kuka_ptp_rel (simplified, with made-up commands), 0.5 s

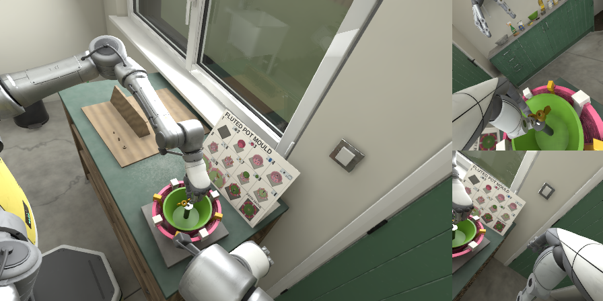R joints 59 125 -51 114 -69 56 -167, 449 -463 333, 0 0 -100, 100 0 0, 104, tips 9 -10 133, 25 112 135, 6 113 135, -11 113 131. L joints 104 27 -89 98 115 -37 -12, 539 -184 169, -4 0 -100, 8 100 -1, 0, tips 17 -42 133, 18 -57 134, 7 -48 68, -11 -47 60. Torso joints 653. Base. Camera 237 -513 867, 55 46 -70, 77 -60 22

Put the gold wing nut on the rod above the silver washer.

R: PTP_REL {A1 0.04, A2 0.13, A3 -0.10, A4 0.06, A5 0.09, A6 -0.09, A7 -0.09}
L: PTP_REL {A1 -6.21, A2 -1.84, A3 7.08, A4 -9.16, A5 7.38, A6 -8.19, A7 -8.42}
